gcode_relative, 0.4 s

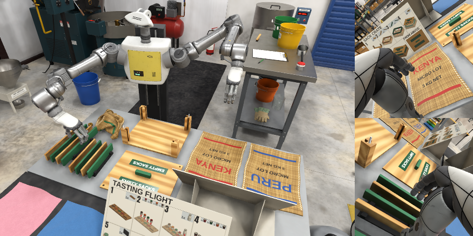R 786 -199 152, -1 1 -100, 22 98 0, 67, tips 12 9 134, 25 92 135, 6 92 135, -11 93 131. L 481 525 273, 0 -1 -100, -99 16 0, 104, tips 9 10 133, 25 -112 135, 6 -113 135, -11 -113 131. Base. Camera 1584 356 918, -80 -7 -60, -11 99 2

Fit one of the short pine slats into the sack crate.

T1 G91 G1 X-0.4 Y-0.4 Z-0.2 A-0.4 B-0.1 C0.5 S36.2
T1 M100 (thumb) 2.0 11.4 0.1
T1 M100 (index) 0.0 -13.7 0.1
T1 M100 (middle) 0.0 -14.2 0.1
T1 M100 (ring) 0.0 -14.6 0.0
